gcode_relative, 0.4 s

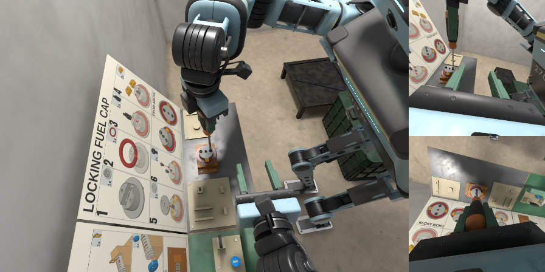R 550 -3 201, 1 0 -100, -42 91 0, 29. L 459 118 171, -1 -97 -25, -100 1 1, 54. Base. Camera 558 311 649, 0 -53 -85, -99 11 -7

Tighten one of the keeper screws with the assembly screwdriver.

T1 G91 G1 X0.4 Y-1.8 Z-0.2 A0.1 B0.1 C-28.5 S0.0
